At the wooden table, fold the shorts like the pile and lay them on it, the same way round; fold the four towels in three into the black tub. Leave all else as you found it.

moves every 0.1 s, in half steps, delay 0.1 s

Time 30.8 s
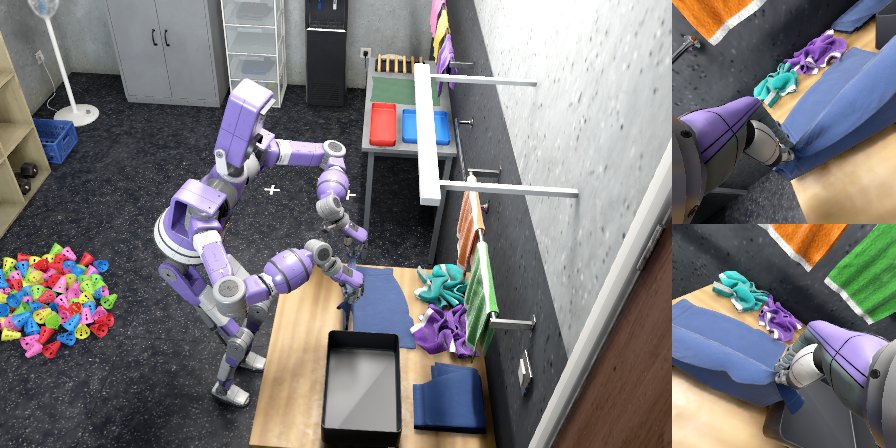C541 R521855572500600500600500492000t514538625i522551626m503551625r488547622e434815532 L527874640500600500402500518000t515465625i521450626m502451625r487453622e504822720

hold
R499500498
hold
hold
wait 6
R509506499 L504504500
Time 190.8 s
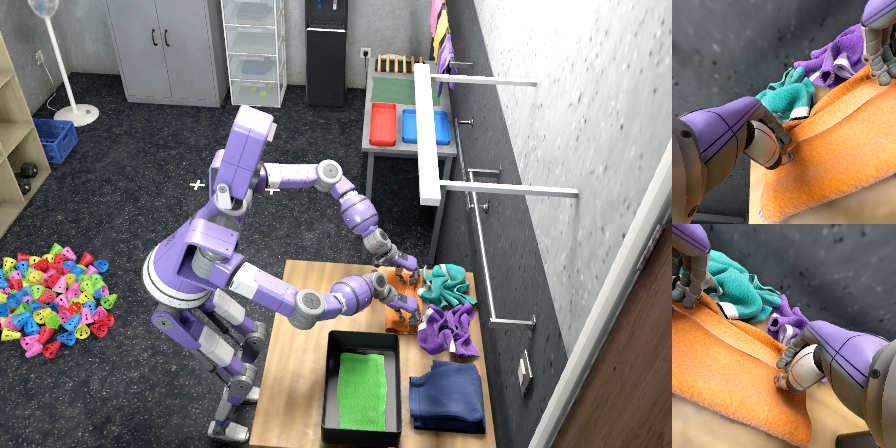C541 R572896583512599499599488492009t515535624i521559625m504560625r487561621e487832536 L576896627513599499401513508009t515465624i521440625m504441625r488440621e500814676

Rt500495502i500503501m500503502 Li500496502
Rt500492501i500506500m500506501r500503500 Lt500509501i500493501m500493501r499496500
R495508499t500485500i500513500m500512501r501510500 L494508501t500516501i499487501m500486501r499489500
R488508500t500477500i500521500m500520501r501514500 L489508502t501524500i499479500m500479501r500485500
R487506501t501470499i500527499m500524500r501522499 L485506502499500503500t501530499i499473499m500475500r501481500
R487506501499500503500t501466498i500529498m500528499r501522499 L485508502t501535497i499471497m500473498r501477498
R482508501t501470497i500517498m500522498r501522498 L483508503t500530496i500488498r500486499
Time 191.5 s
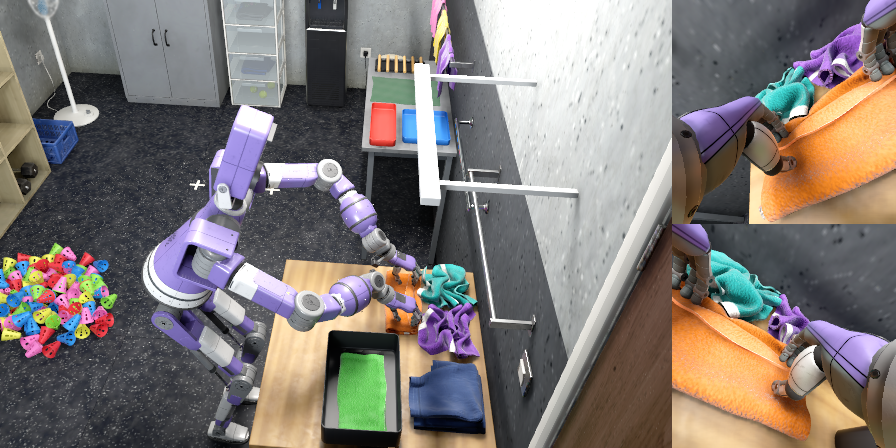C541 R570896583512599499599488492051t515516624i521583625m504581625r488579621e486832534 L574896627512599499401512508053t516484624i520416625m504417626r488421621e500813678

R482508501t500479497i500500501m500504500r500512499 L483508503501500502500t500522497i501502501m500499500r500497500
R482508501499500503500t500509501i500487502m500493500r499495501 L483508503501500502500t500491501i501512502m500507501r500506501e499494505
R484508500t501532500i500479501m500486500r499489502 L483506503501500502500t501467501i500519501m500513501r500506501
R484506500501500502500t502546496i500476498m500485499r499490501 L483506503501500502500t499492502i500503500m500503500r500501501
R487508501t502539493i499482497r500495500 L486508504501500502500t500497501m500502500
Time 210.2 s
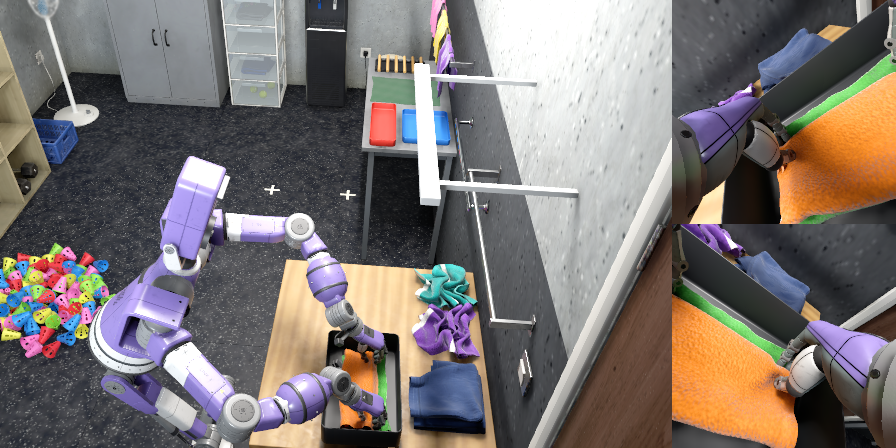C541 R535892484500600500600500494031t515524624i521570626m504571625r486572623e450826444 L538892537500600500400500506032t517475624i521427625m504430625r487427623e479809597

R505502501t501485500i500509499m500507500r501506499 L504502500t497517500i500494500m500491501r501495499
R504502502i500503500m500502500 L504500500t498511499i500500501m500496500
R504502502t501493500i500498501 L504502500t499506500i500502501m500501501
R504502502i500498500 L504502500t499502500i500502500m500501500
R504502502t500498500 L504502500t499500500
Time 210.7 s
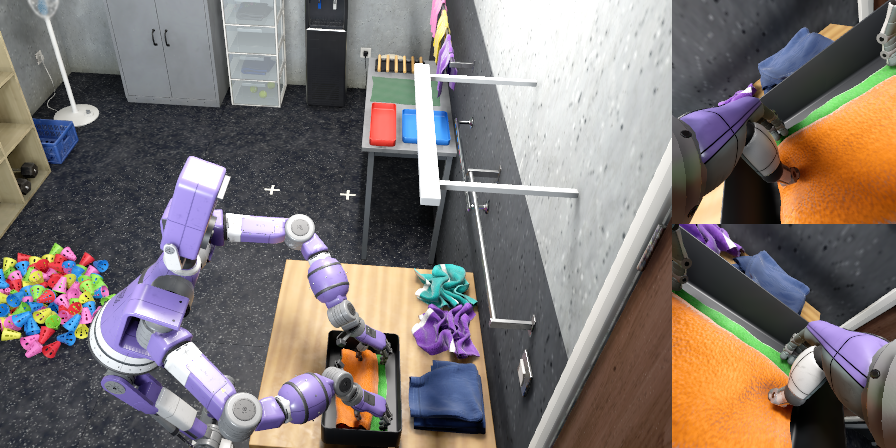C541 R536892484500600500600500494051t516511624i521578626m504577625r487577622e451826445 L539892537500600500400500506054t514491624i521422626m504422625r488422622e479810596

R504502502 L504500500t500498501
R504502502t500501501 L505500501t500496501
R506502503t500502501e504496502 L505500501t500495501
R506502503t500504501e506494503 L507502500t500494500
R505500501t500505500 L506500499t500494500
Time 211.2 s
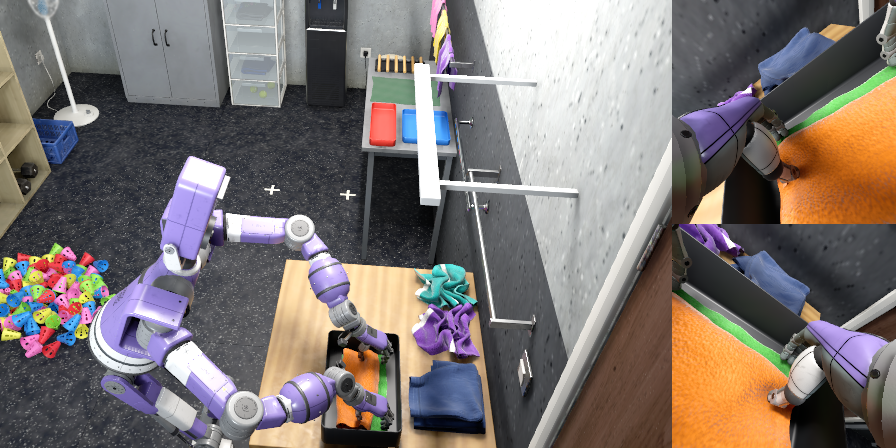C541 R537892484499600500600501494052t515510624i521577625m504577625r487578622e452825446 L541892537500600500400500506050t514488624i521423625m504422625r488422622e479810596

R503490501t500506500 L504490500t501494500e500486500
R501478502t500506500 L500476500t501495500
R501462502t500506500 L500462500i500503500m500501500r500505500
R499450503 L498452501t501493499i500506499m500503499r500507500
R497442502500500496500t500501500 L497444502501500497500t500501500i500499500m499500500r500499500
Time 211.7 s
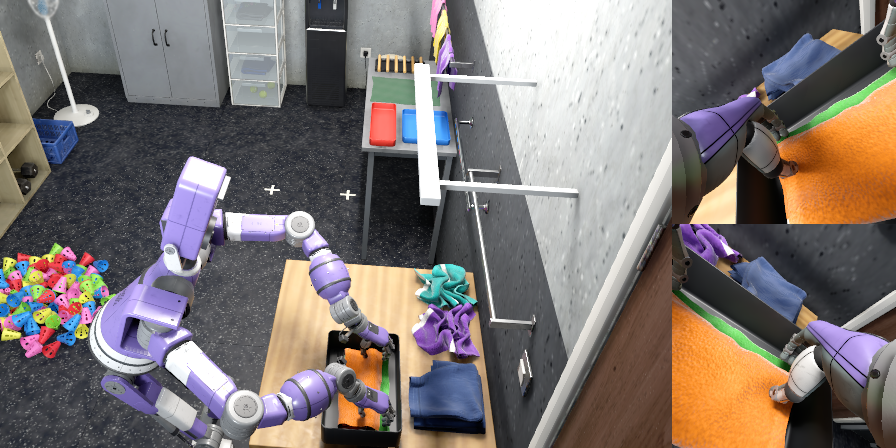C541 R538884485500600500600500494044t515518624i521577625m504577625r487578622e452822444 L541884537500600500400500506041t515481624i521426625m504424625r488426622e479805597

R495442503500500493500t500499500 L496442505499500494500i500497500m500499500e498460520
R494444506500500493500 L494442510499500494500
R493448508500500493500 L492448514500500493500t500502500
R492458507500500496500 L493460516500500493500
R494472506500500496500 L494472510
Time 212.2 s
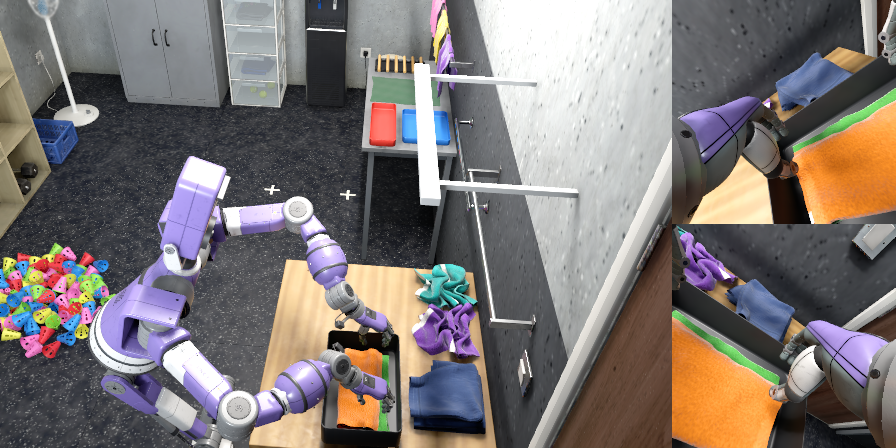C541 R536870486506600500600494494045t515517624i521577625m504577625r487578622e449818440 L539870540506600500400506506046t515483624i521423625m504423625r488422622e478796604

R496486505 L497484506
hold
L500500500500500500500
L500502500
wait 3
R488510500499500503500 L490510499499500503500
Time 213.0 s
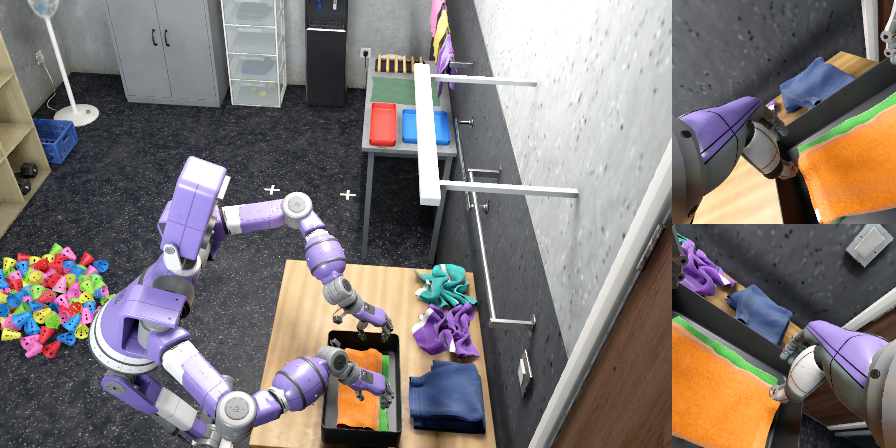C541 R536868486507600500600493494045t515517624i521577625m504577625r487578622e449817440 L539868540507600500400507506046t515483624i521423625m504423625r488422622e478795605

R474522499500502507500e493500492 L479522496501502506500
R459536496501504509500e485504486 L465536492501504509500
R449542495502504511500 L456544491502504511500
R444548496501504513500 L453546491500504512500e502516496
R445548497501504513500 L453546491500504512500e501512495
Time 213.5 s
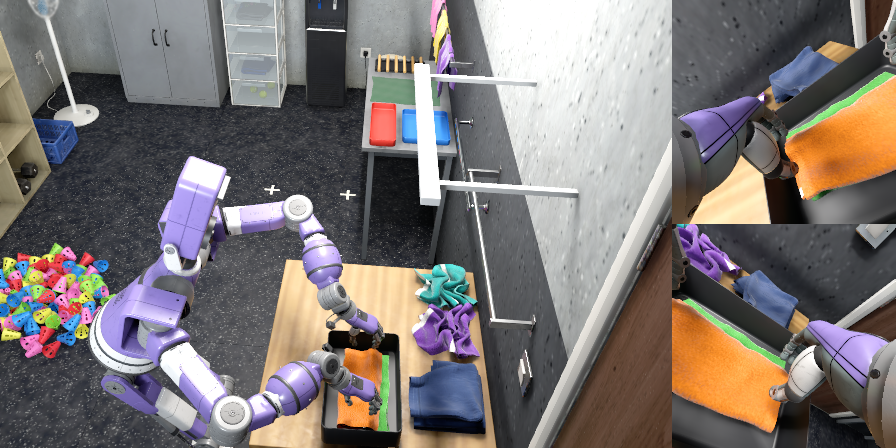C541 R525877486499600500600501491045t515517624i521577625m504577625r487578622e445819437 L529878539499600500400499509046t515483624i521423625m504423625r488422622e478799605

R455540498502502511500 L461540493502504511500
R466528497501502509500 L472528496502502508500
R481516499 L485516497
L495504499499500503500
R500500500 L500500500
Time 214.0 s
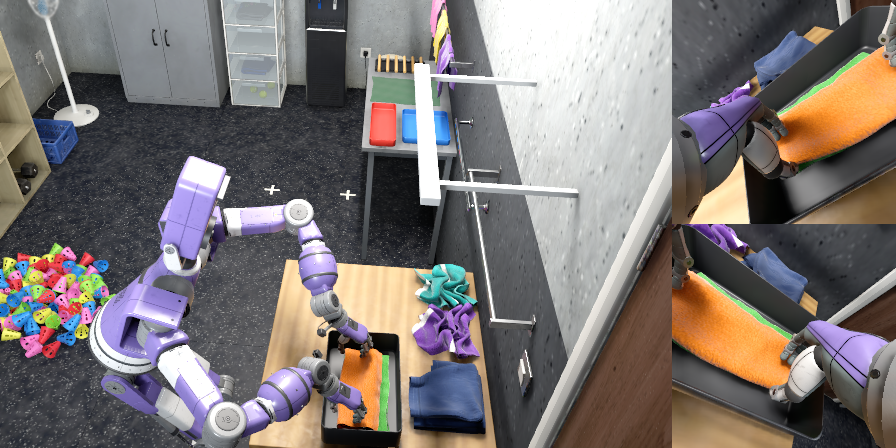C541 R517884485493600501599507489045t515517624i521577625m504577625r487578622e442821435 L523884537493600501401493510046t515483624i521423625m504423625r488422622e478801604

hold
hold
hold
R502506499 L500506500
R503514501 L500514500
R503524501501500502500 L500524500501500502500
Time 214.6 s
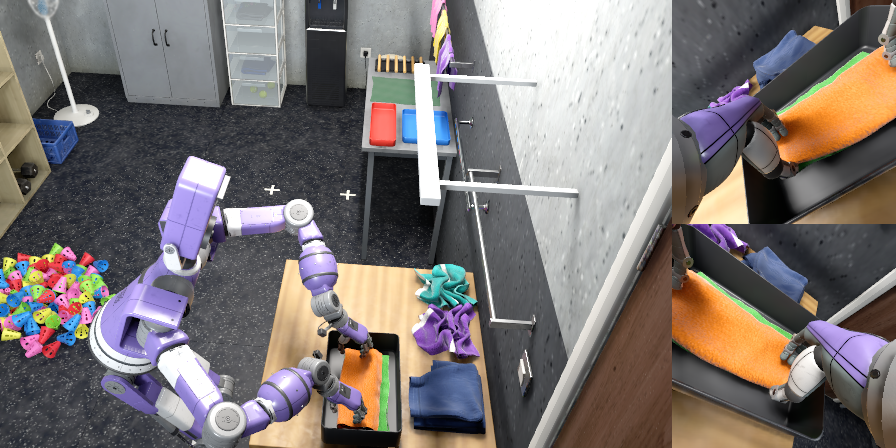C541 R517885485493600501599507490045t515517624i521577625m504577625r487578622e443822435 L523885538493600501401493510046t515483624i521423625m504423625r488422622e478802604

R503530501 L502530499
R503532501500500504500 L502532499499500503500
R502530499 L500530500499500503500
R502526499 L500526500500500504500
R500522500501500502500 L500520500
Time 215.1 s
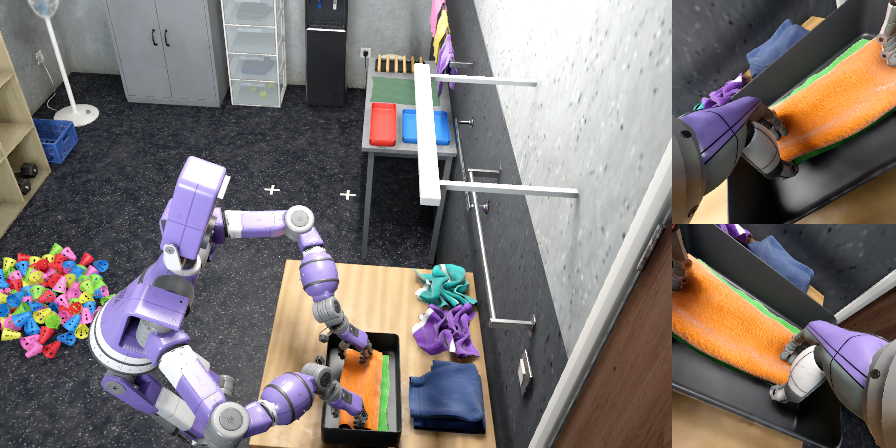C541 R518892485491600501599509489045t515517624i521577625m504577625r487578622e443825437 L523892538490600501401490510046t515484624i521423625m504423625r488422622e479807602

R500516500 L498514501
Rm500501501 L498512501
Lm500499501
Ri501502501 Lr499500500
Rm500503502
Rt500504500i501497501m500498501r500496500 Lt500496500i500503500m500503501r500504500
R500510500t500505500i500495500m500496501r500495500 L500510500t500495500i500504500m500504500r500505500
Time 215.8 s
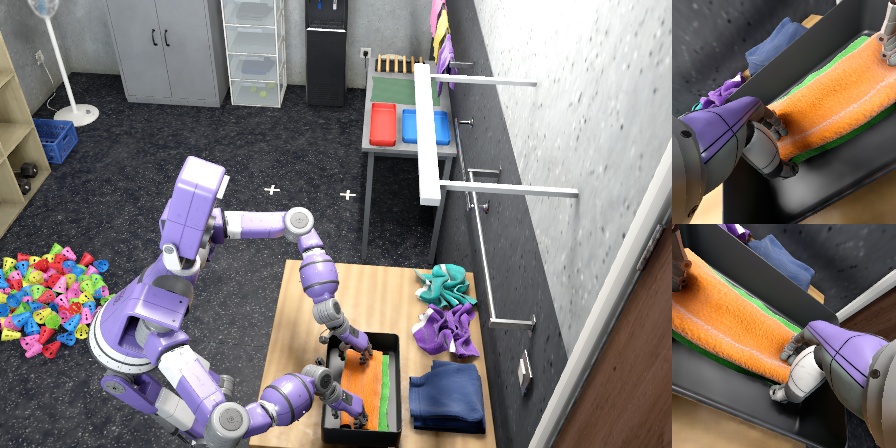C541 R518893485491600501599509489044t515517624i521576625m504576625r487577622e443825437 L523893537491600501401491510045t515483624i521423625m504424625r487422622e479807602

R503510501t500505500i500494500m500495500r500495500 L503508501t500495500i500504500m500504500r500505500
R503510501t500504500i500494500m500495500r500495500 L503508501t500496500i500504500m500505500r500505500
R502510499t500504500i500494500m500495500r500495500 L503508501t500496500i500504500r500505500
R502510499t500504500i500494500m500496500r500495500 L503508501t500496500i500504500m500504500r500505500
R502508499t499504500i500494500m500496501r500495500 L503508501t500496500i500503500m500504500r500505500
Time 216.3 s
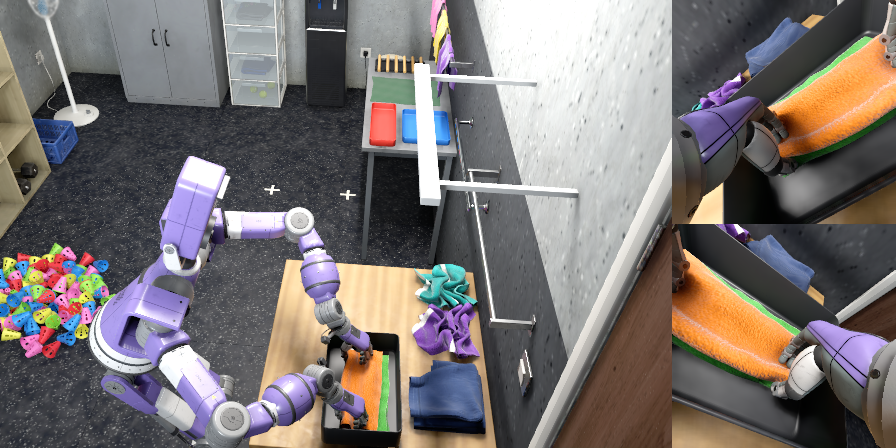C541 R520893485491600501599509489030t516524625i521569626m504569625r487569622e444825438 L525893537491600501401491510033t515477624i521429625m504429625r487430622e479807602

R502508499t499505500i500494500m500496501r500495500 L504506500t500496500i500503501m500504501r500505500
R502508499t500505500i500493500m500496501r500495500 L504506500t500495500i500503501m500504501r500505500e502496492
R503508498t500505500i500493499m500495500r500494500 L503506501t500495500i500504501m500504501r500505500
R503508498t500506500i500492499m500495500r500494500 L503506501t500495500i500505500m500505500r500505500
R503508501499500503500t500506499i500492499m500495500r500494500 L504506500t500495500i500506500m500505500r500506500
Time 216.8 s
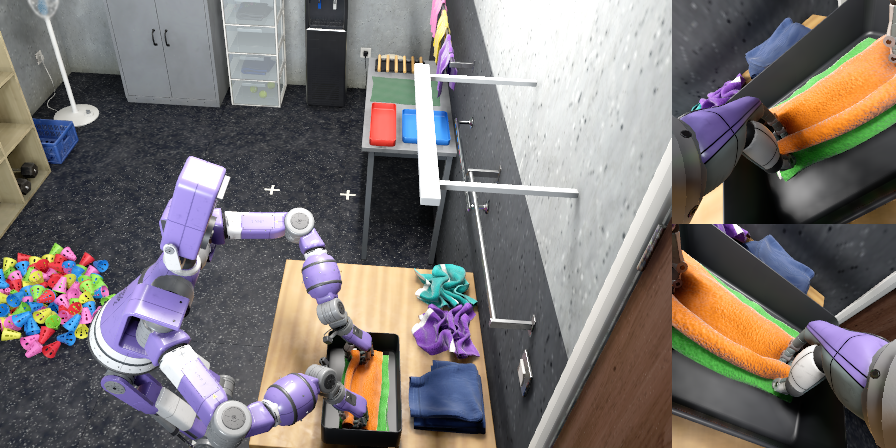C541 R521892485491600501599509489018t515528625i521561626m504562625r487561622e445825439 L526893537490600501401490510022t515471625i521435626m504435626r487437622e479807601

R503506501t500508499m500495500r500494500 L504506500t500494500i500507500m500506500r500506500
R502506499t500504499i500498499m500495500r500494500e506494503 L503504501t500494500i500506500m500505500r500506500
R502506499m500495500r500494500 L503504501t500492499i500507499m500506499r500506500
R502506499m500494500r500494499 Lt499496499i500508499m500506499r500506499
Rm500494500r500494499 Li500508499m500506499r500506499
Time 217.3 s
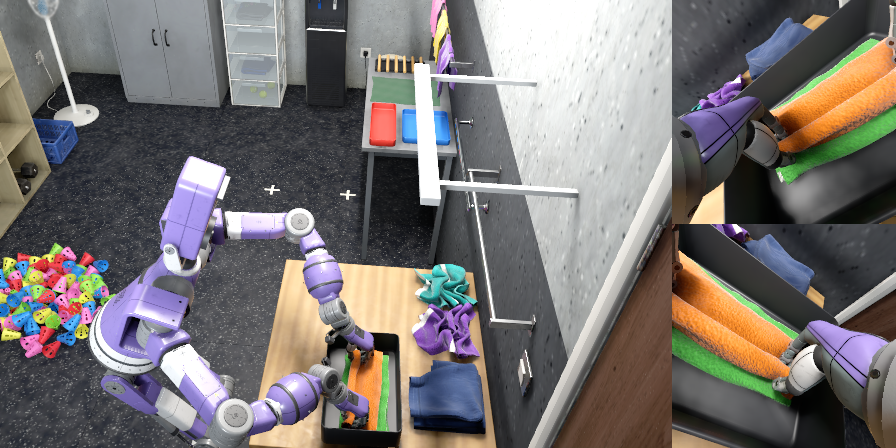C541 R522892485490600501599510489014t515527626i521558625m504556626r487552622e446824439 L528892537490600501401490510013t516470626i521441626m504442626r487446622e479807600

Rt500509498i500499500m500498499r500499500 Li500502499m500506500r500506499
Rt502524493i500491497m501495497 Lm500506500
Rt504536486i499484494m501491495 Lm500506499
Rt505541481i499480491m501489494 Lt501484496i500508498m500503498r501501500
L498506501t502470490i499515495m501507496
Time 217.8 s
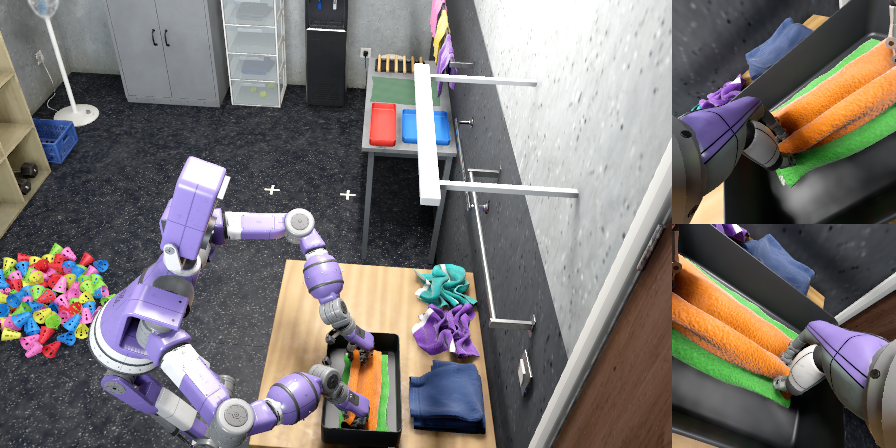C541 R522892485490600501599510489007t514532625i521555625m504554625r487550622e446824439 L528892537490599501401490510013t515472626i521443625m504446626r487451622e479807600

Rr500499499 Lt504459482i499522491m501510494
Rt507538482m500489495 Lt504459481i498522490m501511494
Lm501511494
Rt507539482i503482492r500499500
Rm502489495 Li498523490m501512495r500502499
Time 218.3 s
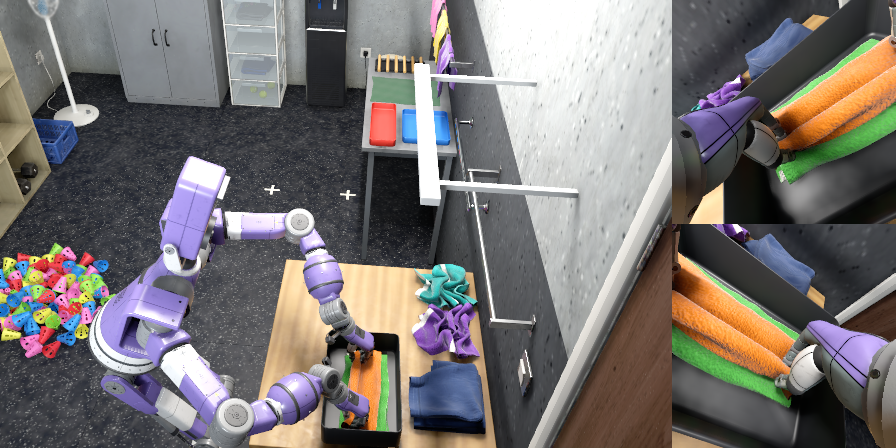C541 R522893485490600501599510490006t513533624i517554624m503553625r487550621e446824439 L528892537490599501401490510005t518466625i522445626m504446625r488451622e479807600

Lt502462481
Ri502481492m502488495r501498500 Lm500512494
Rt506539481 Lt502461481i498523489m500512494
R500502500i501481491 L498502501
R500494500i499481491m499487494 L498494501
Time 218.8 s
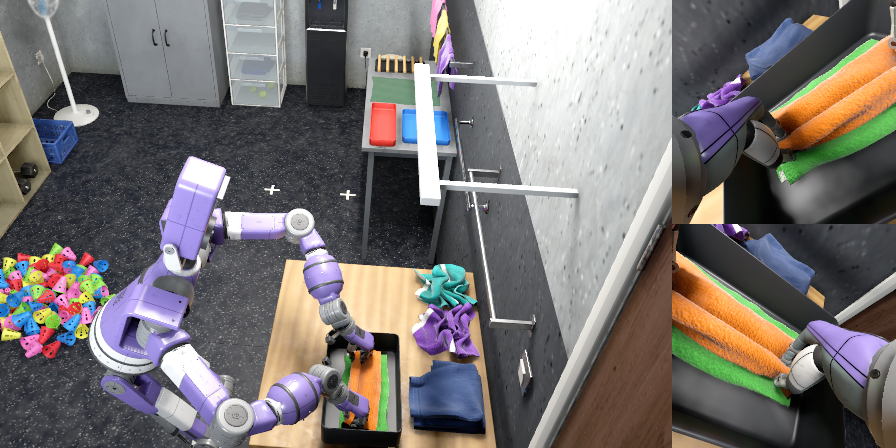C541 R522892485490600501599510489005t515533625i521553625m506554625r488549622e446824439 L528892537490599501401490510005t518466625i521446626m505447625r487452622e479807600

R500484500 L500484500t502460480
R503472498 L503472501
R506462499t506540481i500480491r500498500 L505462501
R509454499 L509456499500500500500
R511452498499500498500 L512452500501500497500e499470503
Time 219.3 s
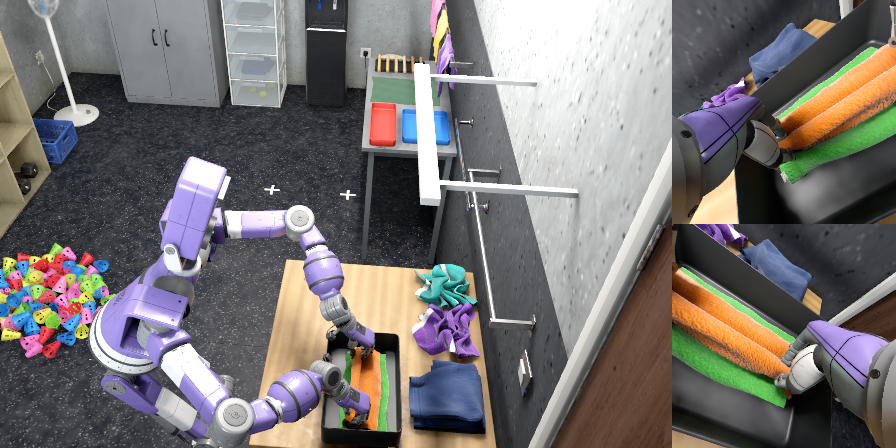C541 R523886485490599501599510489005t514533625i520553625m502553625r488548622e447821438 L528886537490599501401490510004t518466625i522446626m506447625r488452622e479803601

R516454500500500496500t506541480i499480490m503487494r500499499 L514454501500500496500r500501500e499470503
R519456501500500496500 L519454501e498472504
R522458501500500496500 L520458502500500496500
R525456499500500496500i499479490 L523456500500500496500
R523458500500500496500 L522458501500500496500
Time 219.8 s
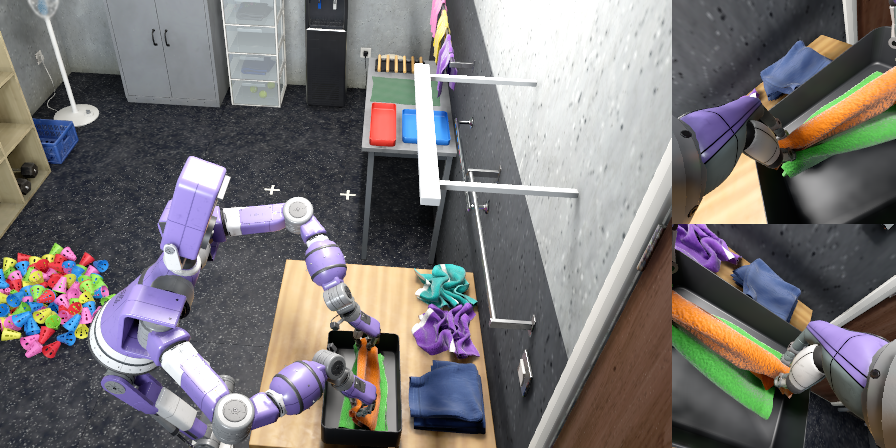C541 R528874485494600501599506489005t514533625i520553625m501552626r487548622e449817439 L533874537494600501401494510004t518466625i522446626m506447625r487452622e479796602

R525458499500500496500 L523456500500500496500i497524489
R525460499500500496500m504487494 L522460501500500496500
R526460501499500494500 L522460499500500496500
R525462499e511480507 L522462501500500496500m499512494
R522468499500500496500t505541480m502486493e511480507 L521468500500500496500e498482497
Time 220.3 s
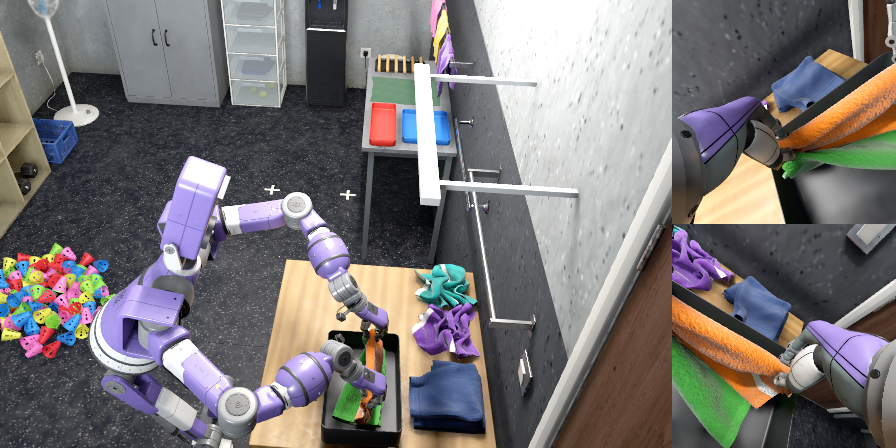C541 R535863485498600500599502489004t515533625i522553625m503553626r487548622e452812441 L539863537498600500401498510004t518466625i522446626m505447626r487452622e478792602

R518474499 L516474500
R513482499 L511480498499500498500t502460480
R507492500499500498500 Li497525488m503511494
hold
hold
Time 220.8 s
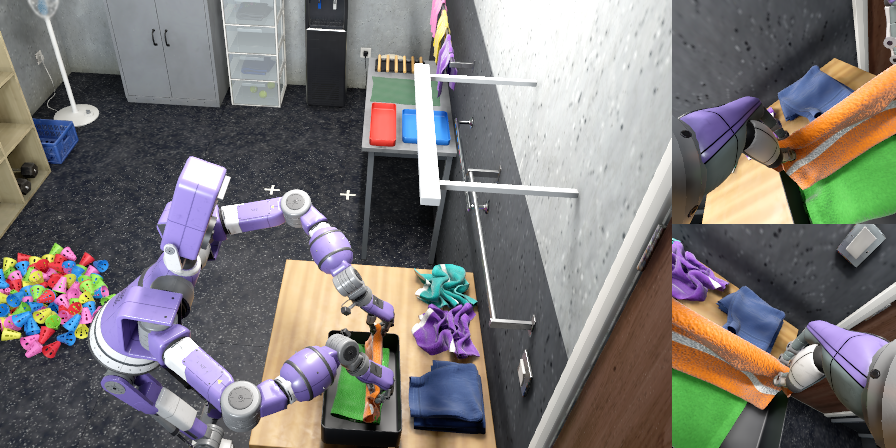C541 R539858485500600500599500489004t515534625i522554626m502553627r487548622e453810442 L542858537500600500401500510003t518465625i522446627m503448625r487453622e478790601

L500500500m501512494
hold
hold
hold
hold
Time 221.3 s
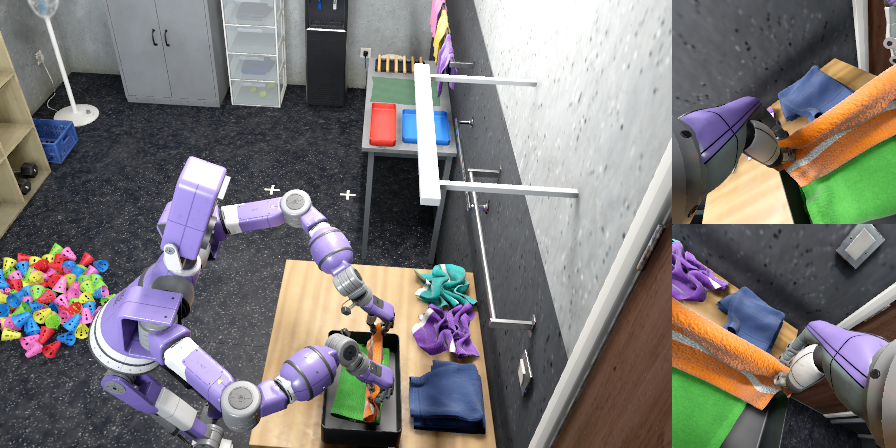C541 R539858485500600500599500489004t515534625i522554626m502553627r487548622e453810442 L542857537500600500401500510003t518465625i521446627m505449626r487453622e478790601

hold
hold
hold
hold
hold
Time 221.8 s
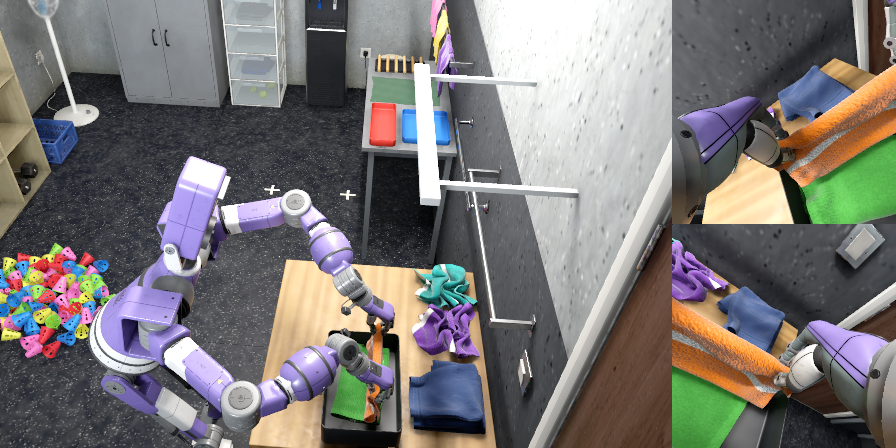C541 R539858485500600500599500489004t515534625i522554626m502553627r487548622e453810442 L542858537500600500401500510003t518465625i521446627m505449626r487453622e478790601

hold
hold
hold
hold
hold
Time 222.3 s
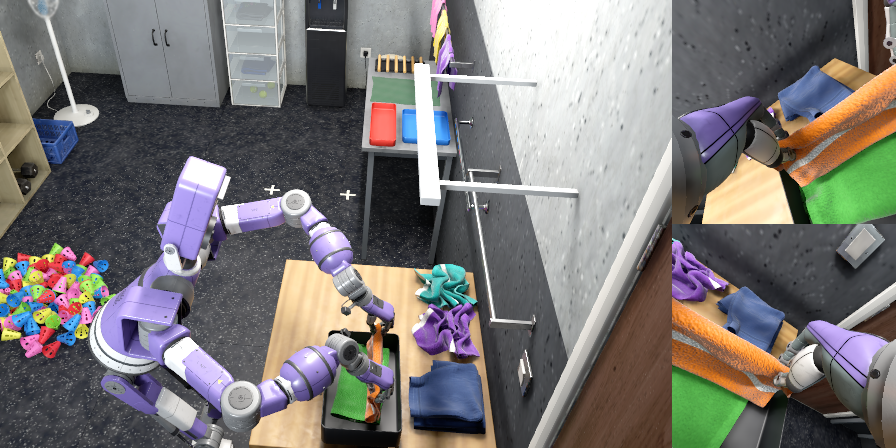C541 R539858485500600500599500489004t515534625i522554626m502553627r487548622e453810442 L542858537500600500401500510003t518465625i521446627m505449626r487453622e478790601

hold
hold
hold
hold
hold
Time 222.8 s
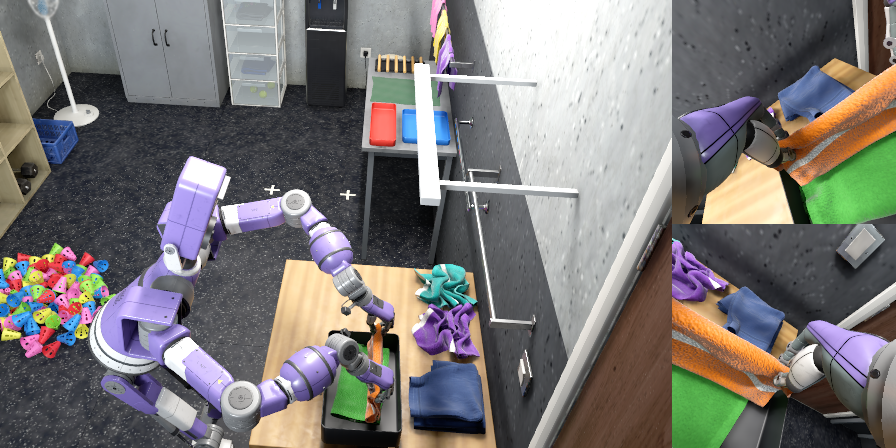C541 R539858485500600500599500489004t515534625i522554626m502553627r487548622e453810442 L542858537500600500401500510003t518465625i521446627m505449626r487453622e478790601

hold
hold
R504500500 L505504501499500498500
R510502501501500497500 L510508501500500496500
R514504504500498496500 L517514502500500496500
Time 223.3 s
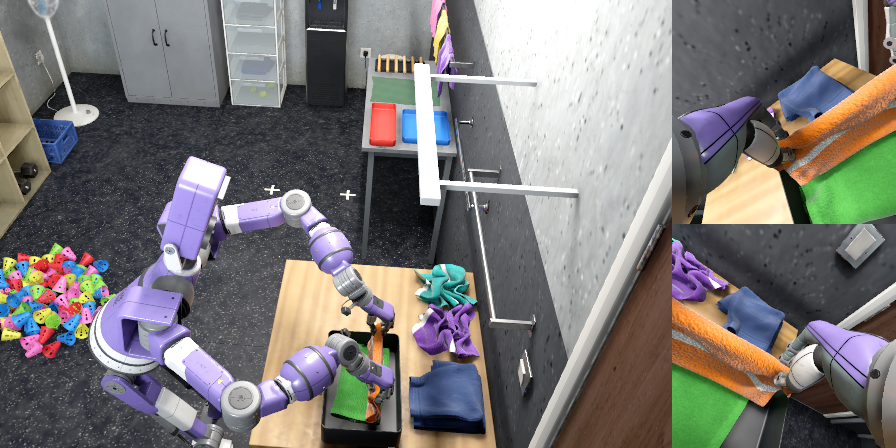C541 R539858485500600500599500489004t515534625i522554626m502553627r487548622e453811443 L543858537501600500401501510003t518465625i521446627m505449626r487453622e478791601

R517506502499500494500 L522516501500500496500
R519506501500500493500 L524516502500500493500
R522506501499500491500 L526518501499500491500
R521506504499500491500 L524518502498500492500
R521506504499500494500 L523518503499500494500
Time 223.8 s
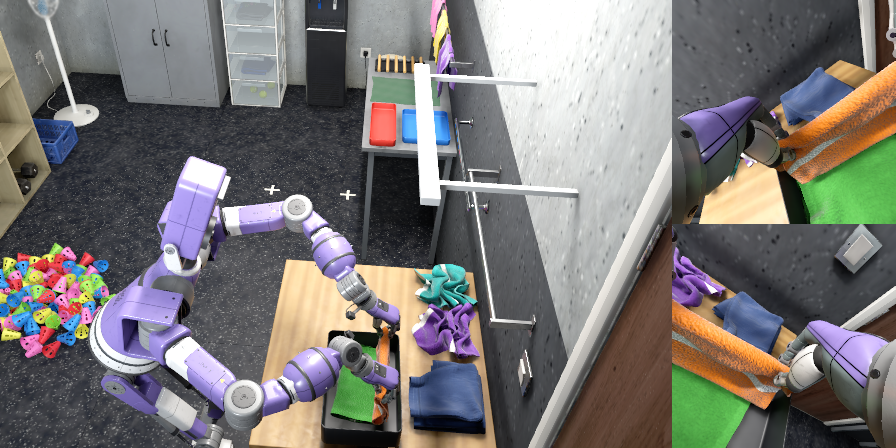C541 R544859485507600499599493489004t515534625i522554626m502553627r487548622e455812445 L549862537506600499401506510003t518465625i521445627m505449626r487453622e479795599

R515504503499500494500 L520514502499500494500
R512502500 L514510501500500496500
R504502500501500497500 L506504499
R501502502 L503504501
R498508501501500497500 L501510502501500497500
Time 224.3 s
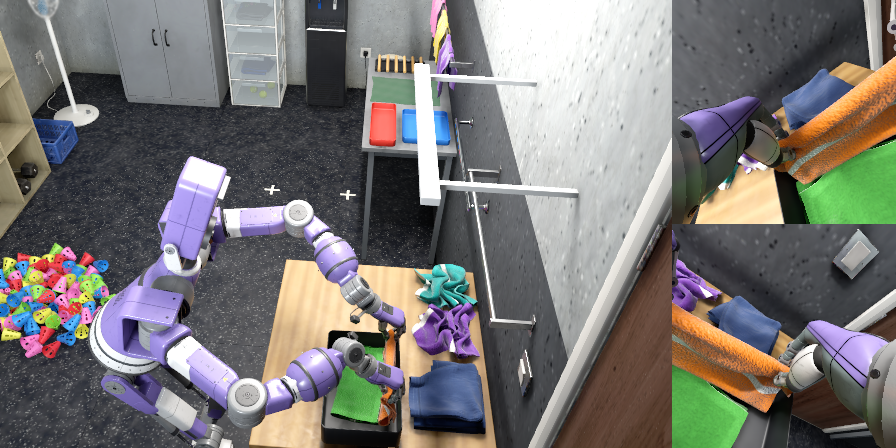C541 R548860486510599499599490489004t515534625i522554626m502553627r487548622e455813446 L553865537510599499401510510003t518465625i521445627m505448626r487453622e479797598

R499516503500500496500 L501518502500500496500e501504497
R500526500500500496500 L501524502500500496500
R498530501500500496500 L499528503500500496500
R487532501 L490530503
R476530502 L481526504499500498500
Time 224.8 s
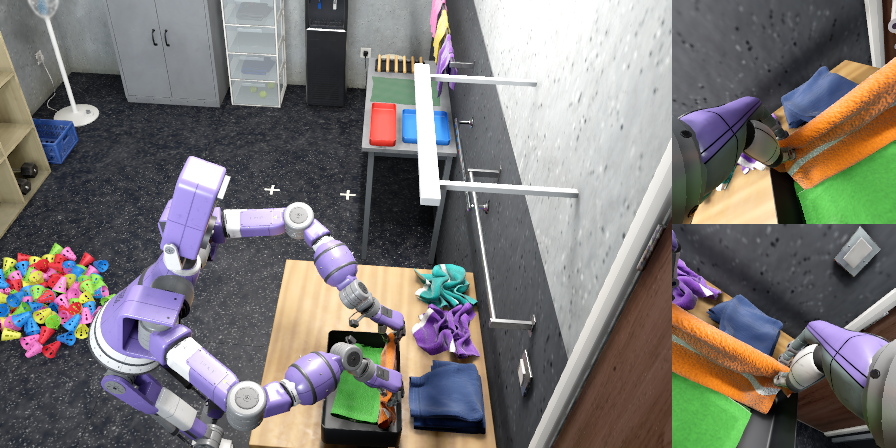C541 R547866486514599499598486489004t515534625i522554626m502553627r487548622e454817445 L553871538513599499401513511003t518465625i521445627m505448626r487453622e479800598

R467528503i497478489 L471522503
R460526503 L465520504
R460526503e482508481 L465520504
R463528503e483506482 L465522504
R465530504 L467524503
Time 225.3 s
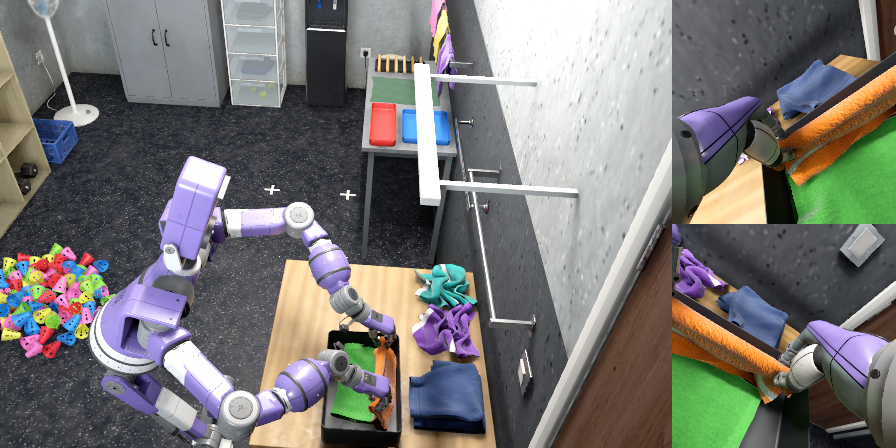C541 R538873487514599499598486489004t515534625i521554626m502553627r487548622e449820441 L545877539514599498402514510003t518465625i521445627m505448626r487453622e479803603

R467530503 L470522504501500502500e498502508
R467530503499500503500 L470522504e498502508
R467528503 L471522503499500503500e497506511
R467530503 L470524504e497510511
R467528503501500502500 L470522504501500502500e498508508
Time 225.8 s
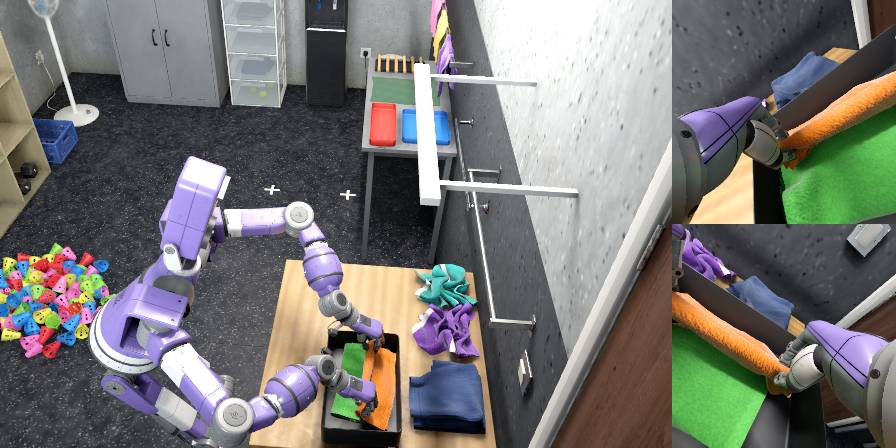C541 R529881488513599498599487489004t515534625i521554626m502553627r487548622e445824438 L537883540512599498401513511003t518465625i521445627m505448626r487453622e478804605

R467528503500500504500 L468522505502500503500
R467526503500500504500 L468522505500500504500
R467524503500500504500 L470518504500500504500
R470522504 L471518503
R476518502499500503500 L478514501499500503500
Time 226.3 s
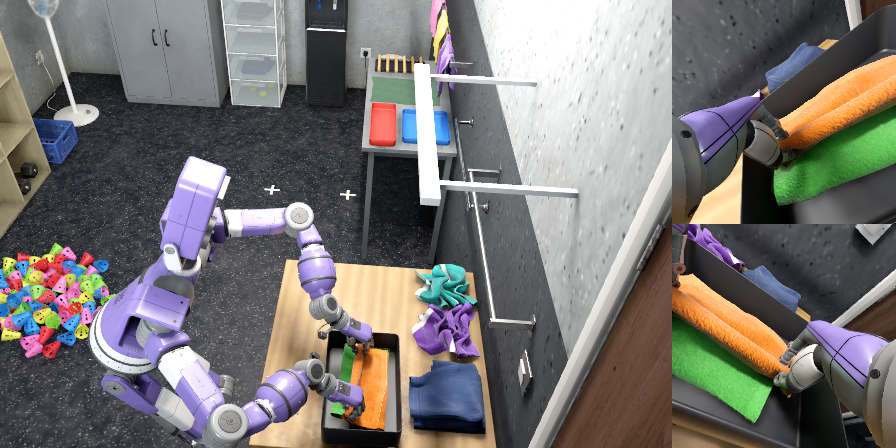C541 R520888489510599499599490489004t515534625i521554626m502553627r487548622e441827436 L529888541510600499401510511003t518465625i521445627m505448626r487453622e478807607

R482512501 L483512503
R491506501501500502500 L492506502501500502500
L496502500
hold
hold
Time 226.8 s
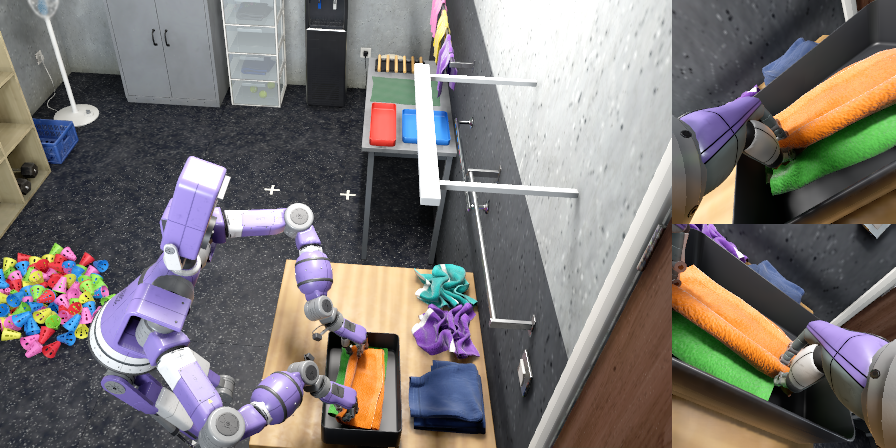C541 R517890489509600499599491489004t515534625i521554626m502553627r487548622e440827436 L525890541509600499401509511003t518465625i521445627m505448626r487453622e477808608

R498500501501500502500t505540481i498478490 L498502501499500503500t502461481i497525488
R497502499500500504500t503528488i499488494m502494495r499506501 Lt500473488i498515493m499503496r499493501
R497502499500500504500t501503498i500507499m501512500r499516501 L498500501500500504500t497498498i499495499m498488500r499484501
R498500501500500504500t500487499i500519500m501520499r499524500 L496500500500500504500t497516500i499482499m499479501r500472502
R498500501500500504500t500482499i499519499m501517499r500518500 L496500500500500504500t497519500i500482500m500484500r500482499
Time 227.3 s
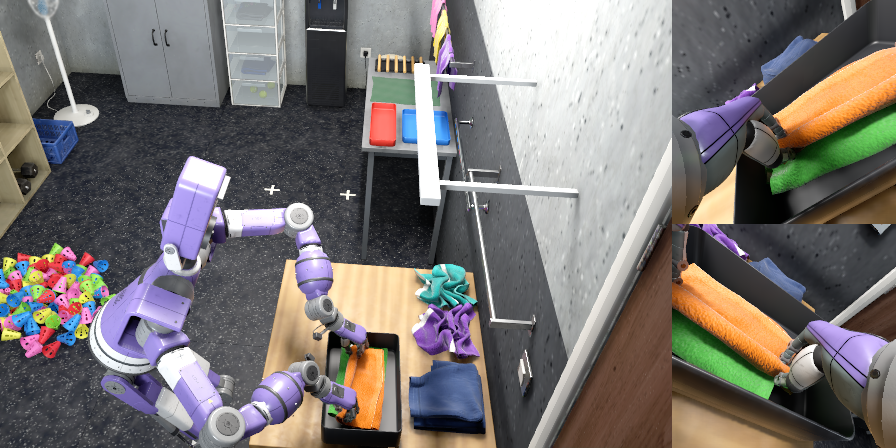C541 R516891489506600499599494489015t515532624i522563625m503564626r486562623e441827436 L525890541506600499401506511015t516468624i521438626m504437626r486437623e477808608

R498500501t500481499i499516499m501514498r501509499 L496502500500500504500t498519499i500482498m500485499r501491498
R497500499500500504500t500492500i500506500m500506500r501506499 L497500499500500504500t499508499i500493499m500493499r501496498
Rt500499500m500502500 L497500499500500504500t500501500i500499500m500497500
R498500501500500504500i500499501 L498500501t500498500e503492494
Ri500499500 L497502502500500504500
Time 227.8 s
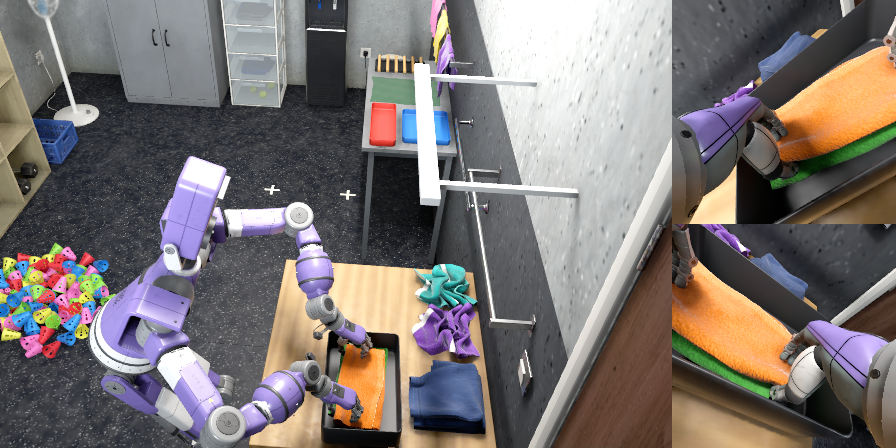C541 R516891489502600500599498489044t515517624i521576626m504576625r487575621e441827436 L524891541502600499401503511044t515483624i521424626m504424625r488425621e478807608

R498500501500500504500r500501500 L496500500500500504500
R497500499500500504500 L497500499500500504500
R497502499500500504500 L497502499500500504500
R497500499 L496500500500500504500
R497494502502500503500 L496492500
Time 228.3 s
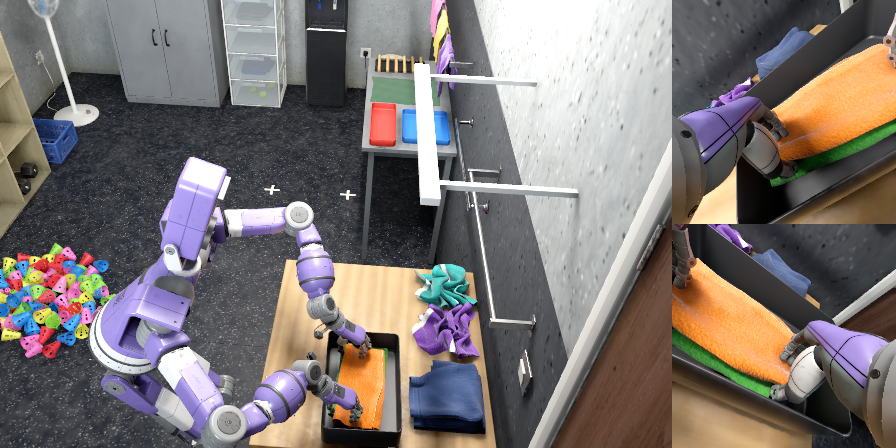C541 R515891489499600500599501489043t515518624i521576625m504576625r487576621e442826436 L523891541498600500401498511043t515482624i521424626m504424625r488425621e478806607

R496486500e503484498 L495484499501500502500
R496476500499500503500e501480495 L492476498
R496466500 L491468496501500502500
R496462500 L492462498
R496460500 L492460498
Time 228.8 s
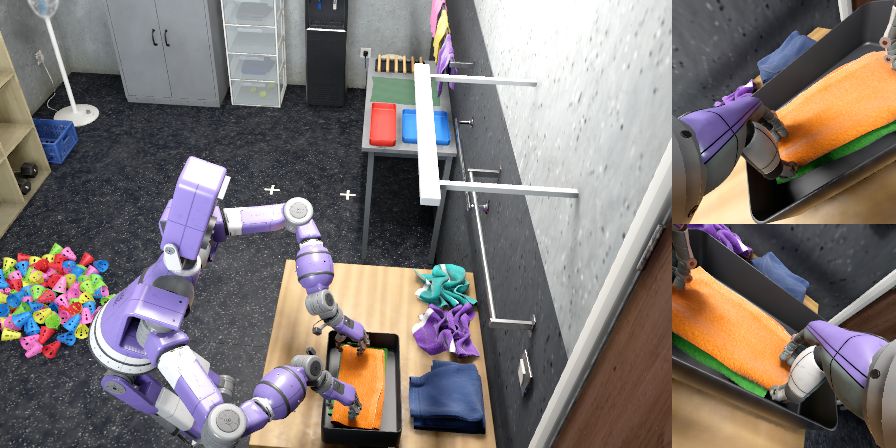C541 R514884490497600500599503489043t515518624i521576625m504576625r487576621e442822435 L521884541497600500401497511043t515482624i521424626m504425625r488425621e477801608

R496458500501500497500 L493458500499500498500
R497458499 L493458500499500498500
R500458500 L496458500501500497500e497474506
R500464500499500498500 L497464499501500497500e497470502
R500470500 L497472499e497476502
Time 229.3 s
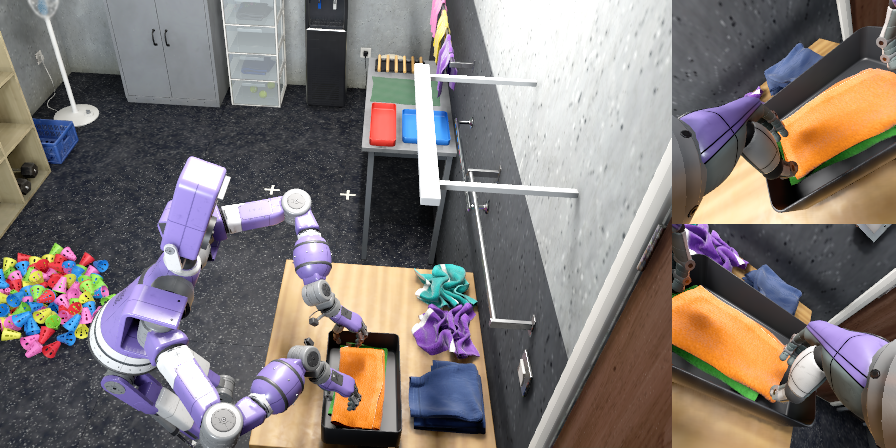C541 R513873490499600500599501489043t515518624i521576625m504576625r487576621e441818433 L519873541499600500401499511043t515482624i521424626m504425625r488425621e476795611

R500476500 L499478498499500498500e498486504
R498492501500500500500 L498490501
R500496500 L500494500
hold
hold
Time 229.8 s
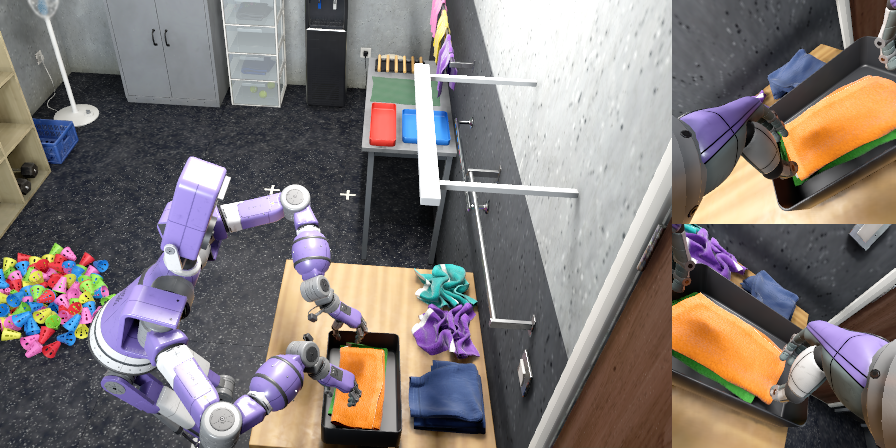C541 R513870490500600500599500489043t515518624i521576625m504576625r487576621e441817433 L519870540500600500401500511043t515482624i521424626m504425625r488425621e476793611

hold
B501503500
B503507501
B505511502
B507516502
B509521502
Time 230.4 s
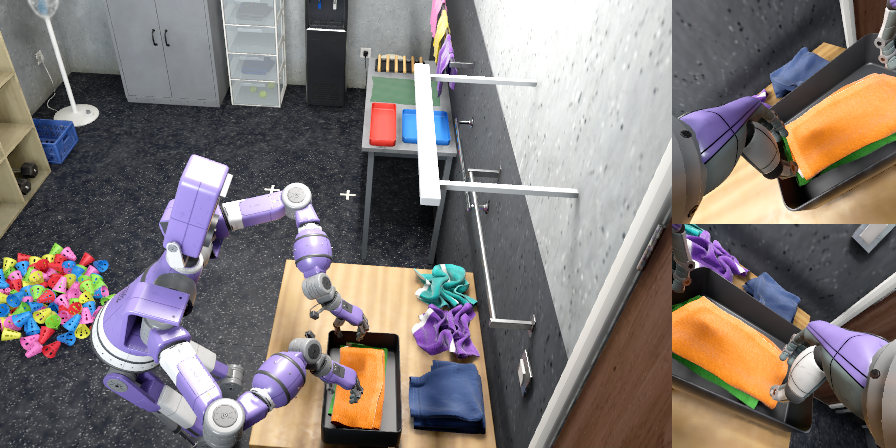C541 R515870494500600500599500490043t515518624i521576625m504576625r487576621e444817437 L521870545500600500401500510043t515482624i521424626m504425625r488425621e478793616

B511525503
B512528504
B513531504
B514533504
B516535505
